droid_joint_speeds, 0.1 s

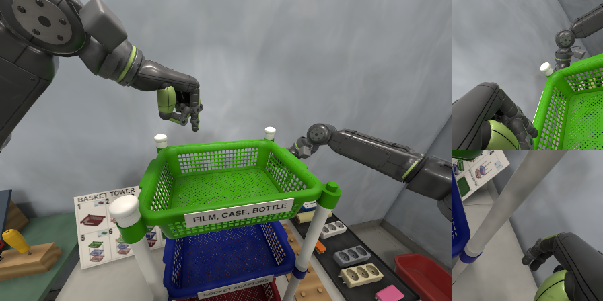R joints 106 52 -99 80 110 -61 -21, 575 -262 369, 0 -2 -100, 70 71 -1, 54, tips 15 12 124, 24 81 125, 6 82 125, -10 40 66, -22 39 60. L joints 110 31 -54 97 94 -82 23, 435 26 627, 19 -23 -96, -60 75 -30, 0, tips 21 -44 80, 18 -47 124, 6 -44 74, -10 -40 66, -22 -39 59. Torso joints 463. Base. Head -6 26. Camera 115 -11 723, 89 -9 -44, -10 -99 0

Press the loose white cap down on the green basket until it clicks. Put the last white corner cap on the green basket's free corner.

[-0.58, 0.19, -0.03, 0.18, -0.20, 0.53, -0.15, 0.43, 0.000, 0.000, 0.000, 0.000, 0.000, 0.000, 0.000, 0.000, 0.000, 0.000, 0.000, 0.000, 0.000, 0.000, 0.000, 0.08, -0.65, -0.30, -0.52, -0.40, 0.20, 0.13, 1.00, 0.000, 0.000, 0.000, 0.000, 0.000, 0.000, 0.000, 0.000, 0.000, 0.000, 0.000, 0.000, 0.000, 0.000, 0.000, 0.012, 0.000, 0.000, 0.00, 0.00, 0.00]
